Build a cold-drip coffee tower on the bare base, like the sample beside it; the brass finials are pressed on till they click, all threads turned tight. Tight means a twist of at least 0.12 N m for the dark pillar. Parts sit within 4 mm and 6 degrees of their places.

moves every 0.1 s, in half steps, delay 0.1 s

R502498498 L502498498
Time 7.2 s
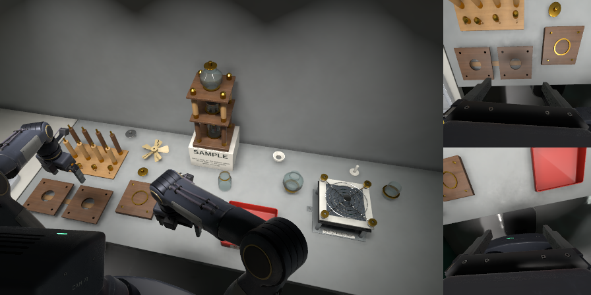C550 R462709345500600500595500467110e518625296 L354718401500600500595500467110e367628330

R502494498 L502492498
R502480498e500482500 L502478498e500482500
R502462498e500464500 L502462498e500464500
R502450498e500452500 L502450498e500452500
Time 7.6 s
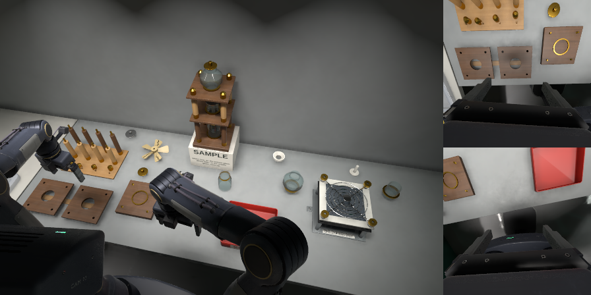C550 R462706345500600500595500467110e518624295 L354715401500600500595500467110e367627330

R501452496e500454500 L501450496e500454500
R502458498e500456502 L502456498e500456502
R502474498e501468504 L502472498e499468504
R502490498
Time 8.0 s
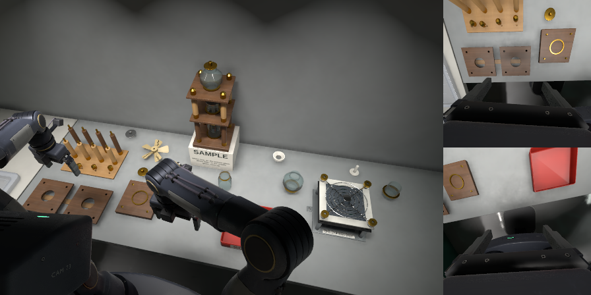C550 R462697345500600500595500467110e518615295 L354706401500600500595500467110e367617329

hold
hold
hold
hold
L520504500502502500500
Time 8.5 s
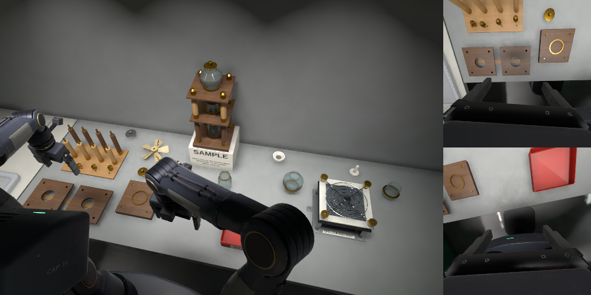C550 R462697345500600500595500467110e518613296 L354705401500600500595500467110e367616330

L544510505502504500497
L575518508502504500500
L597526511503506497495
L611530512503508497500
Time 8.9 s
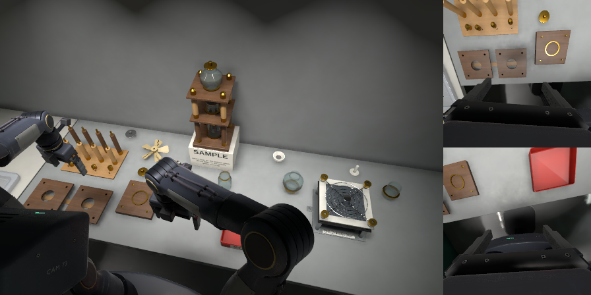C550 R462697345500600500595500467110e518613296 L362708402500600501594500466110e368615331

L612530514503508497500
L614530514503508497497
L614530516505508497495
L612530514505508497500
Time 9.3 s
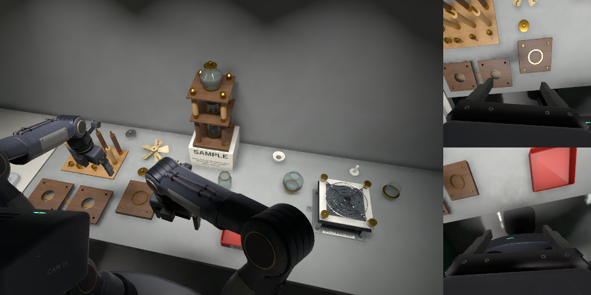C550 R462697345500600500595500467110e518613296 L385714405502600503592499460102e372617336

L612530514505508497500
L611530512503508497500
L609530512503508497496
L614532514505508497500
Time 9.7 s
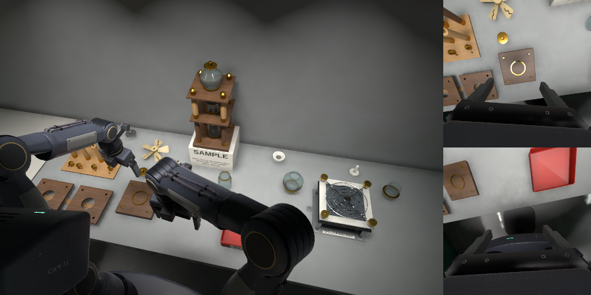C550 R462697345500600500595500467110e518613296 L407721409504600506589499455100e378620345

L612530516505508497497
L612530514505508497500
L610530514503508497500
L609530512503508497500
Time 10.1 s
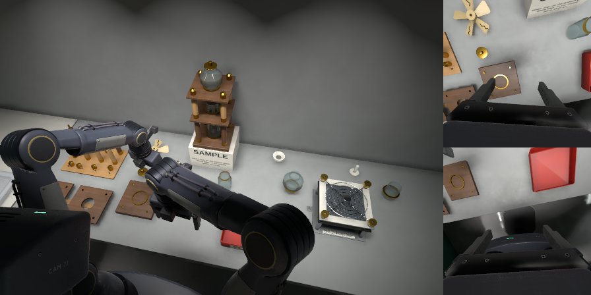C550 R462697345500600500595500467110e518613296 L431728413506599508587499450093e389625356

L610530514505508497496
L612530514505508497500
L608530515505508497500
L610530514505508497500
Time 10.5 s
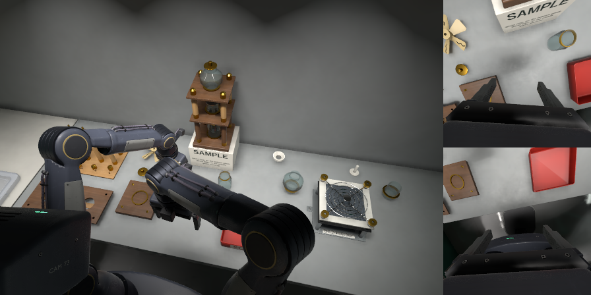C550 R462697345500600500595500467110e518613296 L454734416508599511584499445089e403632363

L612530514505508497495
L609530512506508499500
L609530512506508499500
L602528514505506497500
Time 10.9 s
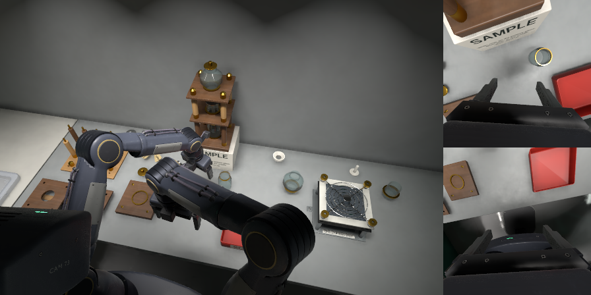C550 R463697345500600500595500467110e518613295 L476741420510599513580499441084e420642368

L591524513503506497500
L565518508
L540510503502504500497
L519504502503502497497
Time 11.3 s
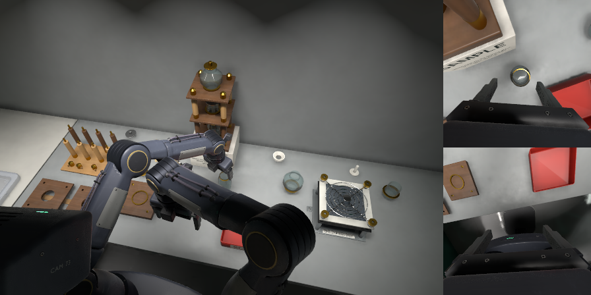C550 R463697345500600500595500467110e518613295 L495747423512598515578500437084e433654370

hold
L498498500500500500497
L498498498
hold
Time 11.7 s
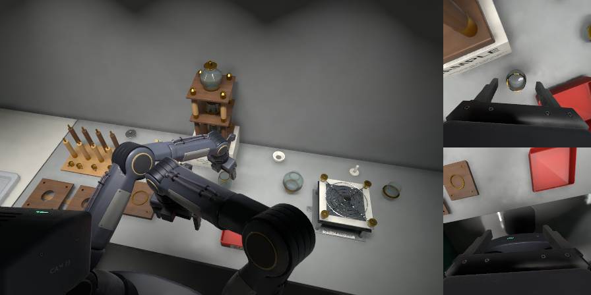C550 R463697345500600500595500467110e518613295 L498747423513598516577500437081e435656370

hold
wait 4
L497496497
hold
hold
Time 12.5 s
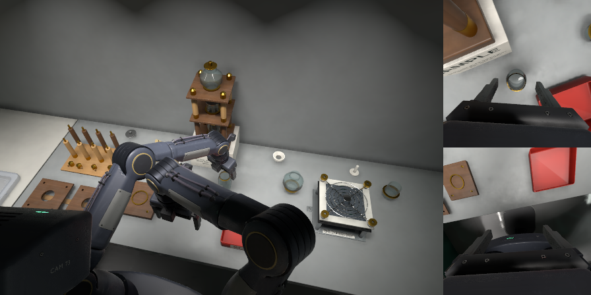C550 R463697345500600500595500467110e518613295 L497747423512598515577500437081e435655370

hold
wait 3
L498520500
L498544500
L498570500500498500500
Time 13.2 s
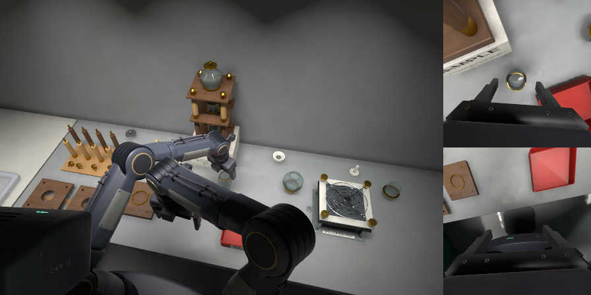C550 R463697345500600500595500467110e518613295 L497748423512598515577500437081e435656370

L500576500e509550514
L500564498
L500540498
L498516498
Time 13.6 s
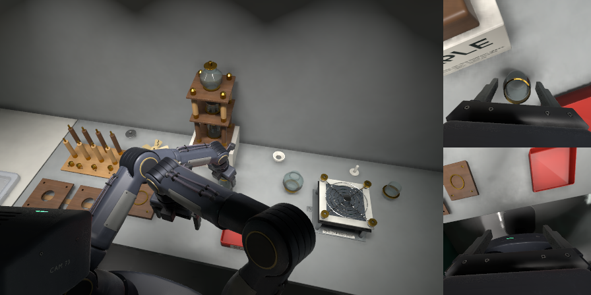C550 R463697345500600500595500467110e518612296 L497763423512598515578500437081e437665372

hold
hold
L500498498502500500460
L500498498502500500460
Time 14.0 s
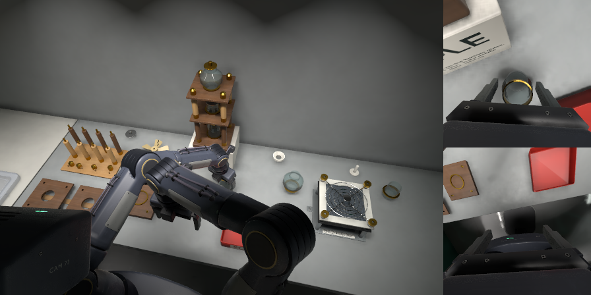C550 R463697345500600500595500467110e518612296 L497765423512598515578500437081e437666373

L500498498500500500460
hold
L498500498500500500460
L500498498500500500460
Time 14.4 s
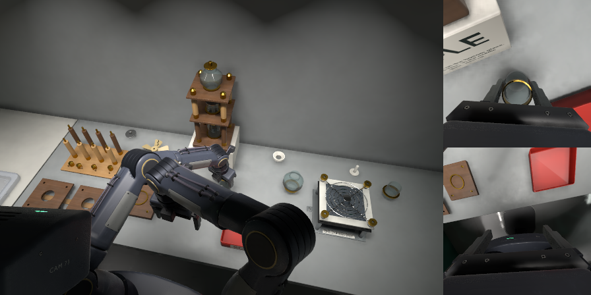C550 R463697345500600500595500467110e518612296 L497765423512598516578500437057e437666373

L500498498500500500490
L500498498500500500490
L500498498500500500490
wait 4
R514506499502502500500
R533518503502504500495 L498494498
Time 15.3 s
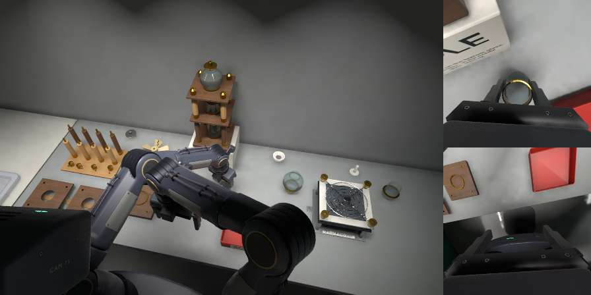C550 R463697345500600500595500467110e518612296 L497765423512598516578500437057e438666373

R561534505503506497500 L498478498
R579544507505508497491 L498454498
R590548509507508496500 L488428494
R592550508505510497493 L468414487
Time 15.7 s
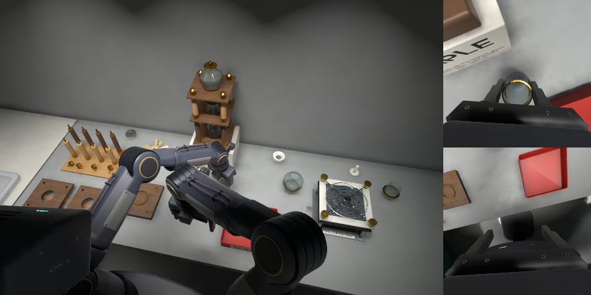C550 R476704347501600503593500463101e521612292 L497759423512598516578500437057e437663372

R592552508505510497500 L435432476
R594552510507510496496 L406462466
R590550511507508496500 L391482461500500500500
R592550510507510496496 L388484459
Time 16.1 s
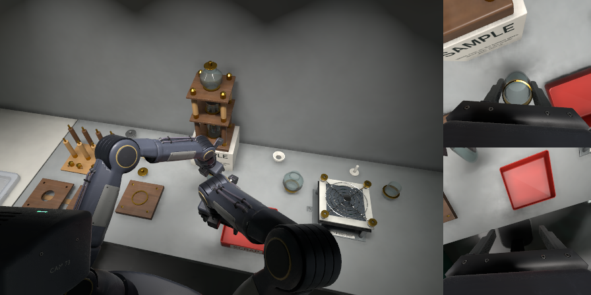C550 R496715349504600507590500457094e525613289 L483748418512598516578500437057e426647369

R592550508505510497500 L390484459
R594550510505510497496 L390484459
R592550510507508496500 L397484461
R592550510507510496496e532524513 L408486465
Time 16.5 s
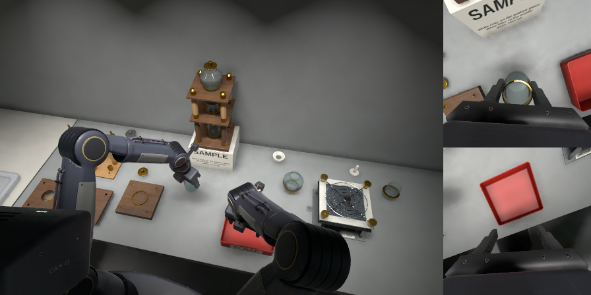C550 R515726352506599511587500450086e530615290 L460744409513598516578500437057e411634365

R592550510507510496500 L433490474
R590550511508510498497 L458494485
R586546509508508498500 L480496492
R574538508505508497500
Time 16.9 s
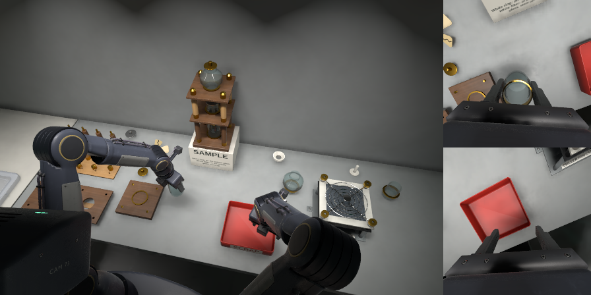C550 R534737354508599515583502445079e537621293 L448743405512598516578500437057e401628360

R552528505503506497500
R531518501
R514506499
R504500499502500500500
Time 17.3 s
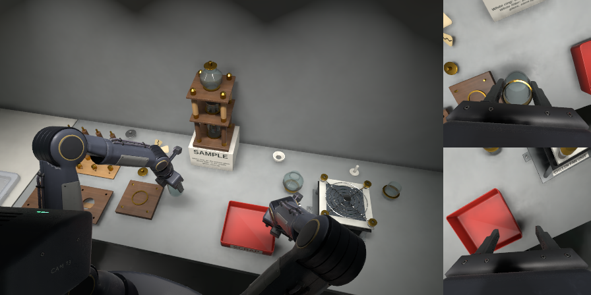C550 R544743356509598517581502442079e541625295 L448743405512598516578500437057e400628360

hold
L498498498
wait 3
R497496497
hold
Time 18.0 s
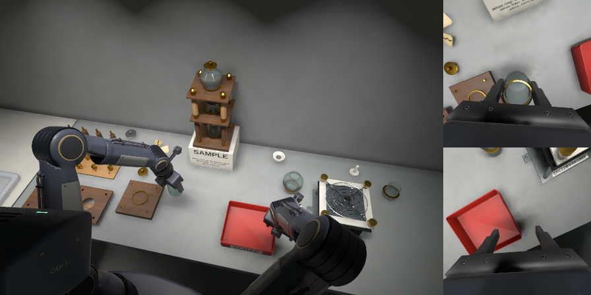C550 R544743356509598517581503442079e541625295 L448743405512598516578500437057e400628360

hold
hold
B501500500
B507503502
L500498498 B518508506
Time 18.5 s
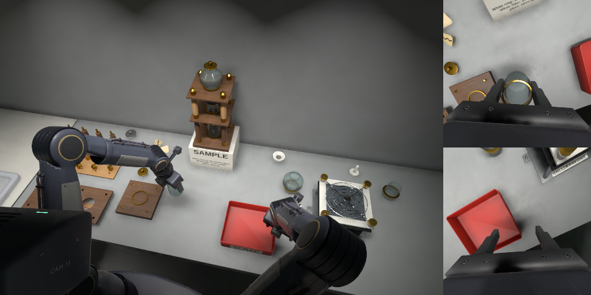C550 R544742356509598517581503442079e541624295 L448743405512598516578500437057e400628360

B532515511
B544520515
B552524518
B556526520
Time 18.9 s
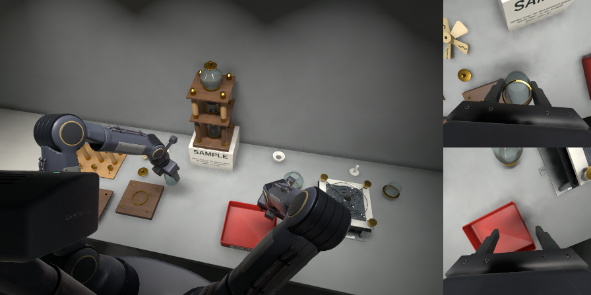C550 R540742375509598518583503445079e539625311 L442743421512598516580501440057e397628372

B557526520
B554525518
B547522516
B537517513
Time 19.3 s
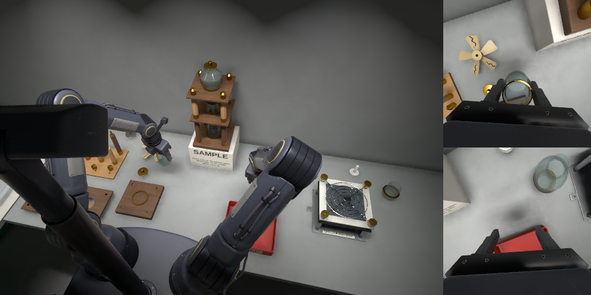C550 R531743405508598518586502449079e534624341 L431743446511598517583500444057e388628394

B525511509
B511505504
hold
hold
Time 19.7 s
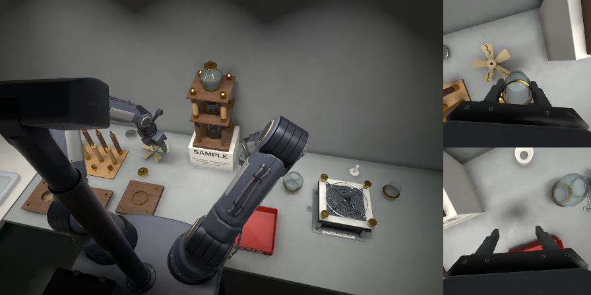C550 R527742417508598518587502451079e530624356 L426743455511598517584500446057e383628405

R500500500
hold
hold
hold
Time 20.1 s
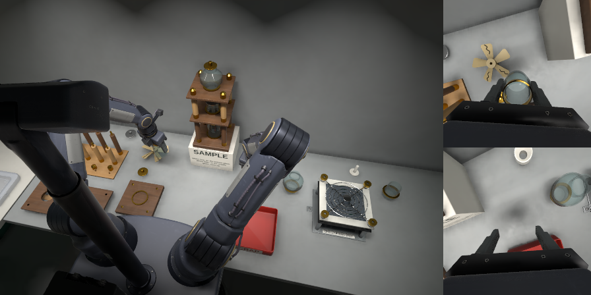C550 R527742417507598518587503451079e531624356 L426743455510598517584500446057e384628405

hold
hold
hold
R509504512
R522512526
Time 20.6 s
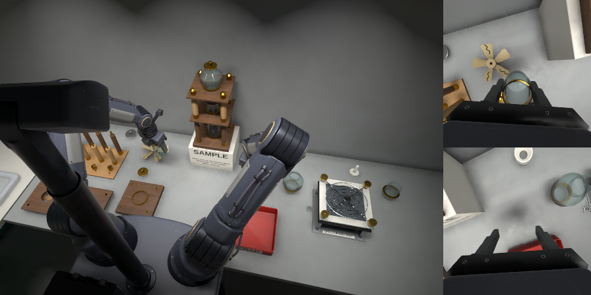C550 R527742416507598518587503451079e531624356 L426743455510598517584500446057e384628405

R541522546
R553530564500500498500
R560534575
R562534576
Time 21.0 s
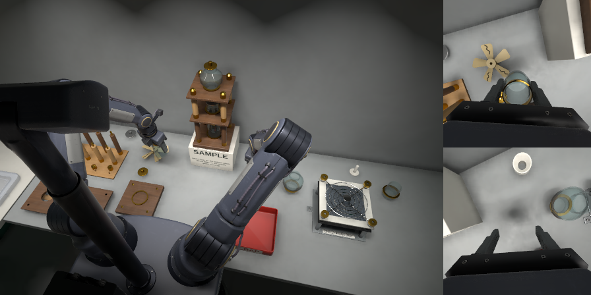C550 R535747426508598518587502451079e535631362 L426743455511598517584500446057e384628405

R562534574
R564534574500500498500
R564534576
R562532574502500498500
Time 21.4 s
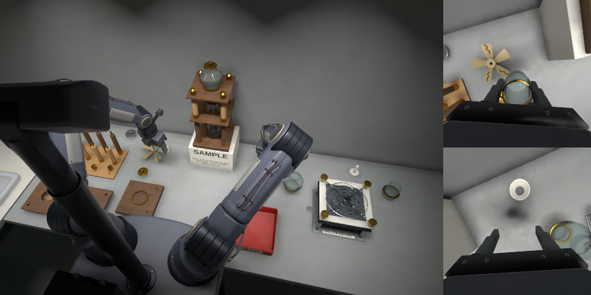C550 R548754442508598517587501451079e540645372 L426743455510598517584500446057e384628405

R556530569e515584540
R548526559
R536518543502502498500
R523510528
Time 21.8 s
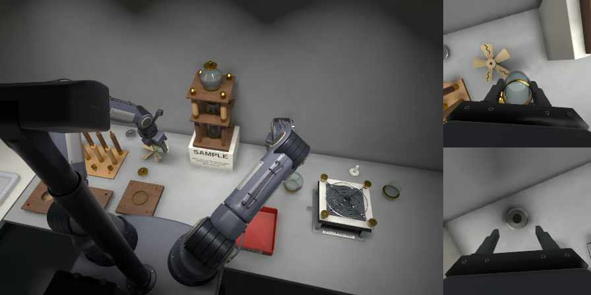C550 R559761456509598517587501451079e543661380 L426743455510598517584500446057e384628405

hold
R500500502
hold
hold
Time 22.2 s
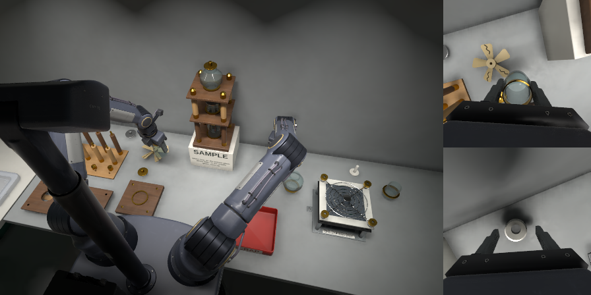C550 R562763460510598518587500451079e543666383 L426743455510598517584500446057e384628405

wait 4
R493512497
R489526496498498500500
R489532496
R495524497
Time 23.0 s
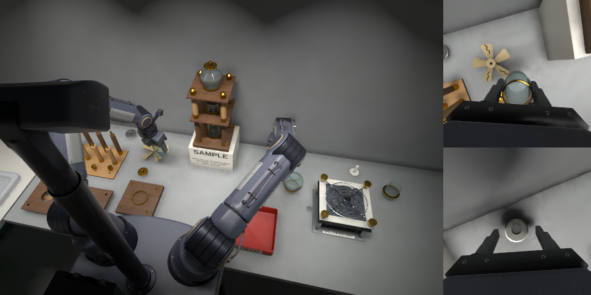C550 R561766460510598517587500451079e542667384 L426743455510598517584500446057e384628405

R499512496
hold
hold
R498498498500500500460
